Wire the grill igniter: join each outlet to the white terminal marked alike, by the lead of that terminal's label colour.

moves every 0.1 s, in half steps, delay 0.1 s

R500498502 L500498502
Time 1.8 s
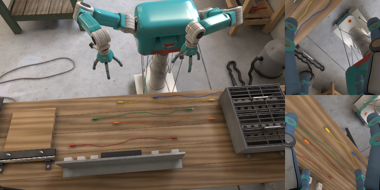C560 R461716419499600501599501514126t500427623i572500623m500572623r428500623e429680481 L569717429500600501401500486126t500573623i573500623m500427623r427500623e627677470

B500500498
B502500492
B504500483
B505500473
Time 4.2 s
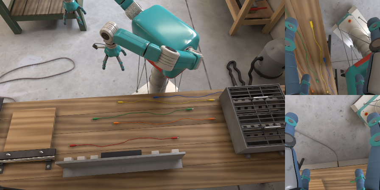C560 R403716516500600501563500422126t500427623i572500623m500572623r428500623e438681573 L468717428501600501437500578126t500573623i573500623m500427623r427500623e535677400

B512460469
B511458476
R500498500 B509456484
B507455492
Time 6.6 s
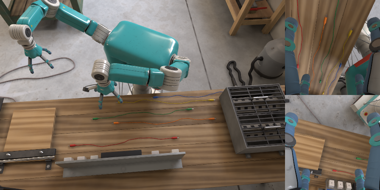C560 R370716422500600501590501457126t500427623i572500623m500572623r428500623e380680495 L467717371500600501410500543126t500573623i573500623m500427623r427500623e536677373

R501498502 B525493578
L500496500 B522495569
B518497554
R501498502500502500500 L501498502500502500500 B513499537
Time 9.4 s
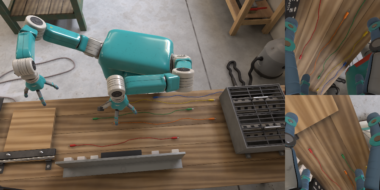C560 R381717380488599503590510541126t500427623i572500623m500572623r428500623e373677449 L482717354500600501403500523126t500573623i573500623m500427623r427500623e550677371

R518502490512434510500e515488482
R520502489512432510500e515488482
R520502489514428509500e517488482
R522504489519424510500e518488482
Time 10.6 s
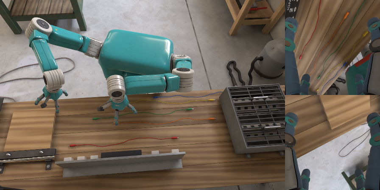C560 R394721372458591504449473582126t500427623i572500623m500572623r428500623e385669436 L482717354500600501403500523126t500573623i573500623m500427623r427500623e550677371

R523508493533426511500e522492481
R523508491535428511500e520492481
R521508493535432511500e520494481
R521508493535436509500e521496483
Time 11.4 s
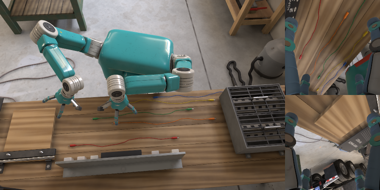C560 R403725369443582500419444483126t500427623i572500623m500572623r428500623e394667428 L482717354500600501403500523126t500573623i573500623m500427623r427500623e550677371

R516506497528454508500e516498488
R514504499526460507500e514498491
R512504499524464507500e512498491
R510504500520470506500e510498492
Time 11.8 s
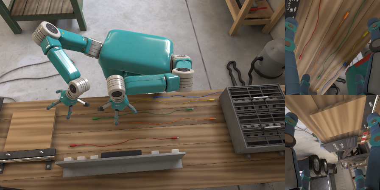C560 R406727367439579498434447446126t500427623i572500623m500572623r428500623e398666425 L482717354500600501403500523126t500573623i573500623m500427623r427500623e550677371

R510504498517474504500e508498492
R508502500515478505500e509500494
R506500501511484504500e505500495
R504498501507490503500
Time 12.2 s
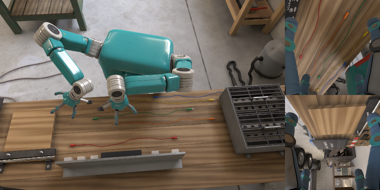C560 R408728367436577496448453429126t500427623i572500623m500572623r428500623e400666424 L482717354500600501403500523126t500573623i573500623m500427623r427500623e550677371

hold
R500500502
hold
hold
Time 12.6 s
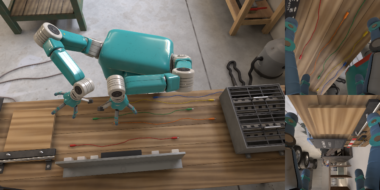C560 R408729367436576496450454426126t500427623i572500623m500572623r428500623e400666423 L482717354500600501403500523126t500573623i573500623m500427623r427500623e550677371

hold
R500496502
hold
R501494504
R501494504
hold
R500496502
hold
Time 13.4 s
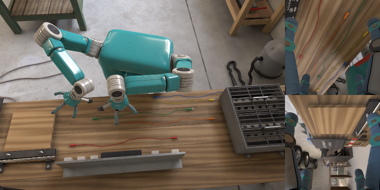C560 R408728367436576496450454426126t500427623i572500623m500572623r428500623e400666424 L482717354500600501403500523126t500573623i573500623m500427623r427500623e550677371

Rt500501500i499500500m500499500r501500500 Lt500499500i499500500m500501500r501500500
R500500500t500509500i491500500m500491500r509500500 L504500501t500491500i491500500m500509500r509500500
R501506496t500512500i488500500m500488500r512500500 L510506500502502498500t500488500i488500500m500512500r512500500
R502512491t500511500i489500500m500489500r511500500 L520514498503504495500t500489500i489500500m500511500r511500500
R501516487t500508499i490500499m500490499r510500499 L528520496505506493500t500491500i489500500m500511500r511500500
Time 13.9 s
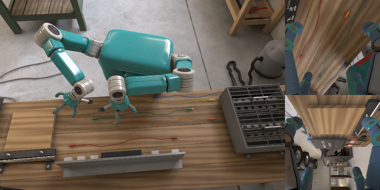C560 R408729366436576496450454426112t500437624i563500624m500563624r437500624e400666423 L483718354501600502403501524113t500563623i563500624m500437624r437500624e551677371

R501518485t500506500i490500500m500490500r510500500 L536524494504508491500t500494500i489500500m500511500r511500500
R502520483t500505500i489500500m500489500r511500500 L541530493504508489500t500495500i489500500m500511500r511500500
R502526479t500506500i488500500m500488500r512500500 L547536492505508487500t500495500i489500500m500511500r511500500
R503530477t500507500i489500500m500489500r511500500 L553540490507510486500t500494500i489500500m500511500r511500500
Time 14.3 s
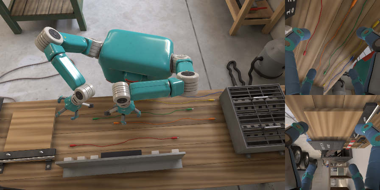C560 R409734362436576496450454426093t500445623i551500623m500551623r449500623e401668419 L491725353509600505405507530093t500555624i551500623m500449623r449500623e555680368

R503534475t500508500i489500500m500489500r511500500 L555544490507510484500t500493500i489500500m500511500r511500500
R502536471t500508500i488500500m500488500r512500500e516520470 L557544489507510484500t500492500i488500500m500512500r512500500
R503540469t500508500i488500500m500488500r512500500e517522467 L555544490507512484500t500491500i488500500m500512500r512500500
R503540469t500508500i488500500m500488500r512500500e515524466 L557544489507512484500t500491500i488500500m500512500r512500500
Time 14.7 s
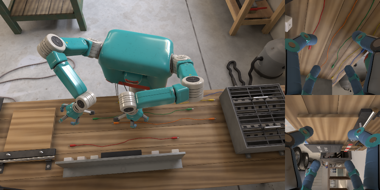C560 R409742356436576496450454426071t500454623i538500623m500538623r462500623e404672413 L504735350521597509409516537072t500547624i539500624m500461624r461500624e562684364

R503540469t500511500i487500500m500487500r513500500 L555542490505510485500t500489500i487500500m500513500r513500500
R503540469t500512500i494500500m500494500r506500500 L555544490505510485500t500488500i494500500m500506500r506500500
R503540469t500512500i494500500m500494500r506500500 L555544490505512485500t500487500i494500500m500506500r506500500e523516491
R503540469t500512500i496500500m500496500r504500500 L557544489504512483500t500487499i496500499m500504499r504500499e521514493
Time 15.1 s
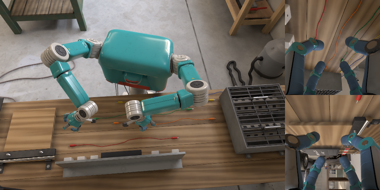C560 R409752348436576496450454426047t500466623i527500624m500527624r473500624e407678405 L516745348533594511414524546048t500534624i527500624m500473624r473500624e567689361

R501540469t500506498i488500496m500488496r512500496 L556542492504510483500t500488496i480500492m500520492r520500492
R501540469t500519491i470500484m500470484r530500484 L555544490505510485500t500496500i498500500m500502500r502500500
R502540471t500506498i491500497m500491497r509500497 L555544490503510485500t500489496i485500494m500515494r515500494e515502501
R504540472t500515493i483500490m500483490r517500490 L557544489502510483500t500480490i476500485m500523485r524500485e509498502
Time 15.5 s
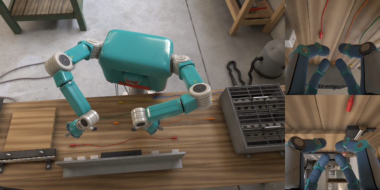C560 R410761341436576496450454426014t500482619i509500617m500509617r491500617e410685398 L529756345545589512422532554026t500522622i517500621m500483621r483500621e572693359

R503536475500500498500t500493505i516500507m500516507r484500507 L556540492502512483500t500502501i506500502m500494502r494500502
R501534477 L556544492502512483500
R502532481 L551544491501510485500
R503528485500498500500 L543542492501508487500
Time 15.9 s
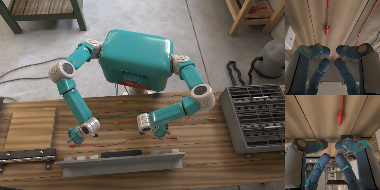C560 R410770335436577496450455426026t500479622i518500621m500519622r482500621e412693393 L542766343556582509432540561024t500520622i517500621m500482621r483500621e575694359

R502524489 L536538494502506489500
R500520492 L528534496500506492500
R501518496 L522528497501504494500
R502512498 L514524499501504496500
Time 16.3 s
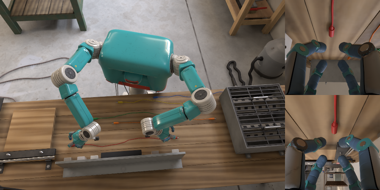C560 R411776333436577496450455426033t500477623i523500623m500523623r477500623e414698390 L549774341563578507438545564032t500523623i523500623m500478623r478500623e577699357

R500508500 L508518500500502498500
R500506500 L502512502
R500504502
L500500502
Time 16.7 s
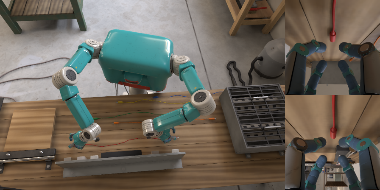C560 R411778332436577496450455426033t500477623i523500623m500523623r477500623e414700389 L551778341564577506439545565032t500523623i523500623m500477623r477500623e577702356

hold
hold
hold
hold
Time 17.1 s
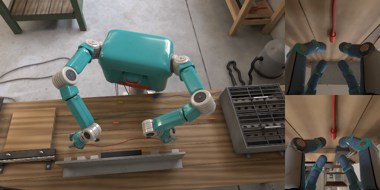C560 R411778332436577496451455426033t500477623i523500623m500523623r477500623e414700389 L551778341564577506439545565032t500523623i523500623m500477623r477500623e577702356

hold
L501494504
hold
hold
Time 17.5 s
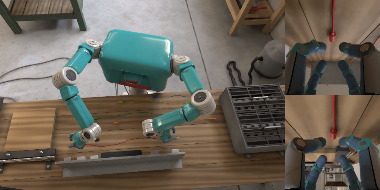C560 R411778332436577496450455426033t500477623i523500623m500523623r477500623e414700389 L551778341564577506439545565032t500523623i523500623m500477623r477500623e577702356

R500498500
R494502499 L507504503
R488508501500502500500 L513510503500502500500
R482516500 L519520504
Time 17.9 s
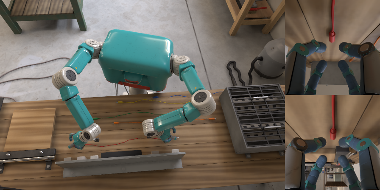C560 R410779332436577496450455426033t500477623i523500623m500523623r477500623e414701389 L552779342564577506439545565032t500523623i523500623m500477623r477500623e577702356

R479524498 L523528503500502500500
R484524500 L519528502500502500500
R492520502 L513524501e502508498
R497512503 L507514503
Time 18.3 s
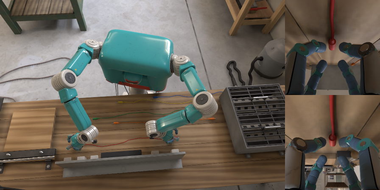C560 R406784331436577497450455426033t500477623i523500623m500523623r477500623e412704388 L556785342564577506440545566032t500523623i523500623m500477623r477500623e580705356

R498508502t500505500i497500500m500496500r503500500 L500508502t500496500i496500500m500504500r504500500
R500504502i496500500m500495500r504500500 L500504502t500495500
R500504500t500505500 L500502500i495500500m500505500r505500500
R500504500t500504500i496500500m500495500r504500500 L500504500t500496500i495500500m500505500r505500500
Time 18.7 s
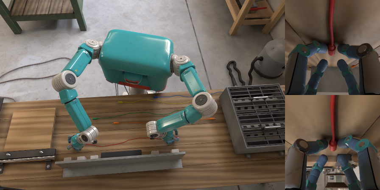C560 R406786332436577496450455426025t500482623i520500623m500520623r480500623e412706388 L556787342564577505440545566026t500519623i520500623m500480623r480500623e580706355

R500504502i496500500m500495500r504500500 L498504502t500496500i495500500m500505500r505500500
R502506502t500499501i502500501r504500501 L498504502t500496499i493500497m500507497r507500497
R502506502t500503498i495500498m500494497r506500497 L498504500t500487493i479500488m500520488r520500488
R505506503t500513492i481500489m500480488r519500488 L498504500t500479486i468500476m500530477r530500477
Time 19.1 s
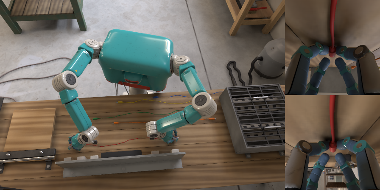C560 R406786331436577496450455426017t500485623i517500622m500515623r484500623e412706387 L556788342564577505440545566015t500515622i516500623m500487622r486500622e579706355

Rt500522485i470500478m500470477r530500477 L498502500t500478485i467500474m500527478r527500478
R503496503t500523484i468500476m500472477r528500478 L498494502t500479485m500521483r521500482
R503486503m500478482r521500484 L497484503i469500476r521500483
R504470501 L496468501t500482488i472500479m500518487r518500486
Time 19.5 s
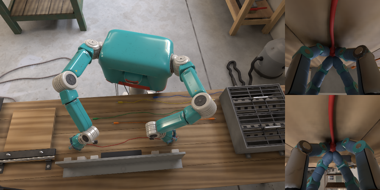C560 R407787332436577496450455426004t500488621i514500621m500505617r495500616e413706387 L555788342564577505440545566004t500513621i514500621m500495616r495500617e579706355

R507456503t500517490i476500484m500484489r513500491 L494456501t500487492i478500486m500512493r512500492
R507458503t500515492i478500487m500487492r511500493e510474506 L495458503
R506468501e507482505 L495470503m500512492
R504482501t500515491e504492501 L498484500r513500491
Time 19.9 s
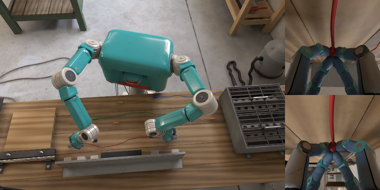C560 R408779332436577496450455426005t500487621i515500621m500506617r495500617e413701389 L554780342564577505440545566005t500513621i514500622m500495617r494500618e580703356

L498492500
hold
Rt500514492i478500487m500488492r510500493
R502498502 L500498502500502498500
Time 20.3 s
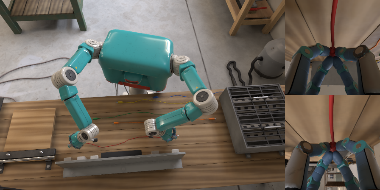C560 R408778332436577496450455426005t500488622i515500621m500506618r495500617e414700389 L554779342564577505440545566005t500513621i514500622m500495617r494500617e579701357

R507496503500496502500t500513492i479500488 L498496502500506498500
R513494503500492502500r509500494 L494494501500510500500
R526490505500484500500i480500488m500489493 L486492501500516500500
R536488506500476498500 L480488502500524500500
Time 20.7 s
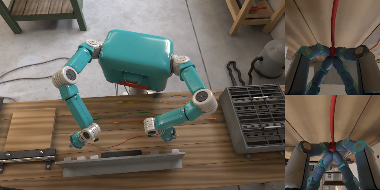C560 R410778332436576494453455424005t500487622i515500622m500506618r495500617e414700389 L553778342565576502444545569005t500513621i514500622m500495617r494500617e579701357

R544486507498468500500 L474486502498532500500
R551484507498464500500 L472484502498536500500
R555484506500464500500 L472484502500536500500
R555484506500464500500 L472484502500536500500
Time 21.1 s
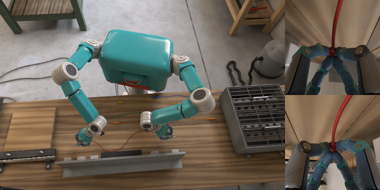C560 R420775333439576478473454415005t500487622i515500622m500506618r495500617e416694391 L547776341563576486462546581005t500513621i514500622m500495617r494500617e576699357

R555484506500462500500 L470484503500538500500
R553484507500462500500 L470484503500538500500e487480507
R551484507500464498500 L472484502500538500500
R553486507500464498500 L473484500500536500500
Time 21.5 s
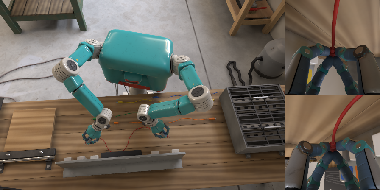C560 R432772333448576462498455411005t500488622i515500622m500506618r495500617e418689393 L541773341556577469486546588005t500513621i514500622m500495617r494500617e573696358

R553484507500462500500 L473484500500536500500
R553484507500462500500 L472484502500538500500
R553484507500464500500 L472484502500538500500
R550484505500464500500 L473484500500536498500
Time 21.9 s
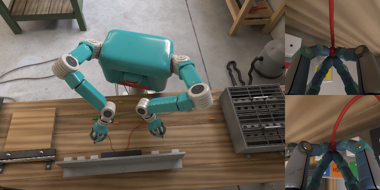C560 R444770334461577449523455414005t500488622i515500622m500506618r495500617e418686396 L534770340545577455512545588005t500513621i514500622m500495617r494500617e572693359

R552486505500462500500e506486509 L473484500498536500500
R552484505498462500500 L472484502498536500500
R553484507498464500500 L474482502500538500500
R551484507500464498500 L473484500500538500500
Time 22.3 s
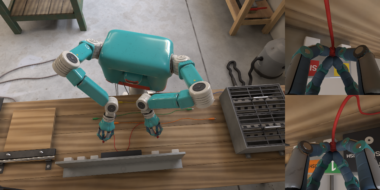C560 R455767335476576440546455424005t500488622i515500622m500506618r495500617e420683397 L528767340531576444536546581005t500513621i514500622m500495617r494500617e573691361

R550484505500464498500 L473484500500536500500
R550484505500464500500 L473484500500536498500
R548486502500466500500 L475486497500534498500
R542488497500470500500 L478488493500530500500e513494505
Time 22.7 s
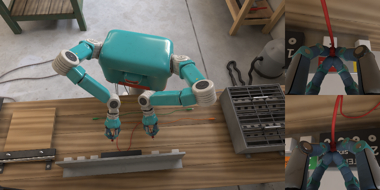C560 R467764335493577436565455439005t500488622i515500622m500506618r495500617e419682398 L521765339515576437557545568005t500513621i514500622m500495617r494500617e576689362

R532494489500476500500 L485492487500524500500
R523496485500482500500 L490496484500516500500
R513498485 L495500485500508500500
R506500489 L499500488
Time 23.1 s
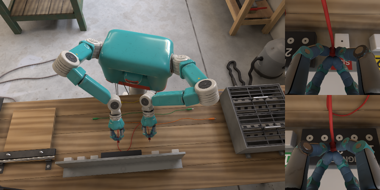C560 R473764332503577436574455450005t500488622i515500622m500506618r495500617e419683397 L518764336505577436567545559005t500513621i514500622m500495617r494500617e578689362

L501498494
hold
hold
hold
R496506499 L506506501
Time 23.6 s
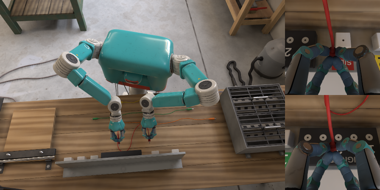C560 R474764331503577436574455450005t500488622i515500622m500506618r495500617e420684397 L518764334504577436567545559005t500513621i514500622m500495617r494500617e579690362

R489516494 L512516497
R481528488 L521530491
R476536483 L528540488
R477536480 L527542484502498502500
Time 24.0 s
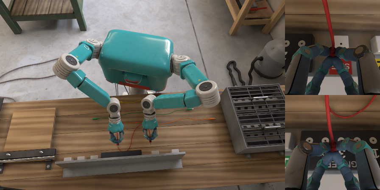C560 R472768330503577436574455450005t500488622i515500622m500506618r495500617e419686395 L520768333505577436567545559005t500513621i514500622m500495617r494500617e581692361

R484528481 L523534483
R492518481 L516520480
R498506480 L508510480
R500500484e509504496 L502502483
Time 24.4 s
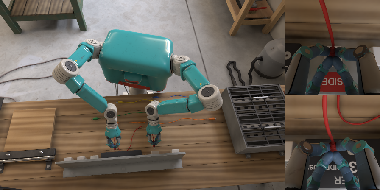C560 R468775325503577436574455450005t500488622i515500622m500506618r495500617e417692392 L525776329505577437566545560005t500513621i514500622m500495617r494500617e584697360

R501498485 L501498485
R502496491 L502496489
R501496494 L501496494
Rt500515491i476501485m500486490r512500492 L501498494t500484490i474501482m500515489r516500488
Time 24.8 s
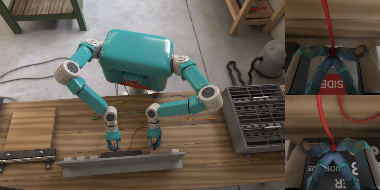C560 R468775322503577436574455450005t500488622i515500622m500506618r495500617e419693391 L526776326504577437566545560005t500513621i514500622m500495617r494500617e585698359

R501498496t500517489i473501481m500483487r515500489 Lt500481488i471501479m500518486r519500485
Rt500519487i470501478m500480484r518500486 Lt500479485i469501475m500521483r521500482
Ri471501479 Li469501475
Rt500523483i466501473m500476479r522500481 Lt500476482i465501469m500525477r526500476
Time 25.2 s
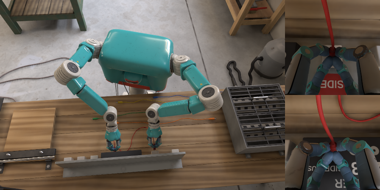C560 R468775322503577436574455450004t500488621i515500621m500506617r495500617e419693391 L526776326504577437567545560005t500513621i514500621m500495617r495500617e585698359

R500498492t500530473i459500456m500468464r530500466 L503498493t500470473i459501455m500531464r532500463
R502498489t500531470i458500453m500467461r531500463 L504498489t500469471i459501452m500532462r533500461
R501498485t500531471 L503500485
R500498482t500529473i458500451m500467461r531500463 L502500481t500471473
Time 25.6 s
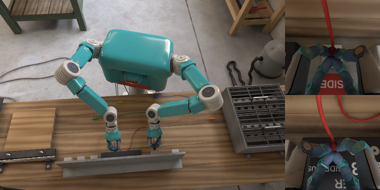C560 R468775321503577436574455450002t500490620i514500621m500505617r496500616e419693391 L526776325504577437567545560002t500511619i514500621m500496616r495500617e585698359

R500500484 L502500483i458500451m500532463
R502498479 L503500479r532500462
R501498475 L505500474
R500498473 L506500472
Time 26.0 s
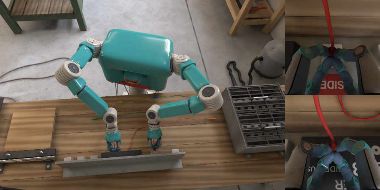C560 R468775320503577437574456449002t500490620i514500621m500505616r497500616e420694391 L526777324504578437567545560002t500511619i514500621m500496616r496500616e585699359

R498500474t500530472i458500453m500467462 L505502474
R497500478 L507500476498498498500
R499500476 L505502476
hold
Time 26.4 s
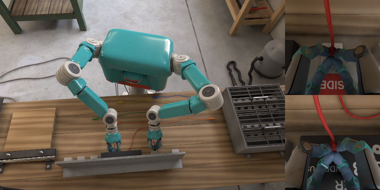C560 R468775319504578437574455449002t500490620i515500621m500505616r497500616e420695390 L526776323504578437567544560002t500511619i514500621m500496616r496500616e586699359

R501500475 L503502475
L503500475
R501498475
L505500474
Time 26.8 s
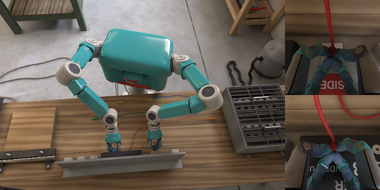C560 R468775319503578437574456449002t500490620i515500621m500505616r497500616e420695390 L526776323505578438567544560002t500511619i514500621m500496616r496500616e585699359

hold
R499498476
hold
hold
